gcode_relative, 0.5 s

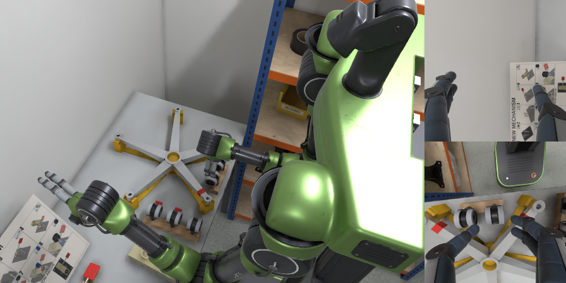R 336 -274 151, -4 0 -100, 1 100 0, 54, tips 0 -36 145, 12 35 147, -12 35 147. L 643 172 430, 87 -23 -43, -42 11 -90, 126, tips 0 75 145, 12 -74 147, -12 -74 147. Base. Camera 141 557 1371, 16 -60 -78, -94 -33 7

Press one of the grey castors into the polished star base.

T1 G91 G1 X-0.2 Y-0.4 Z-2.9 A0.0 B0.0 C0.0 S54.0
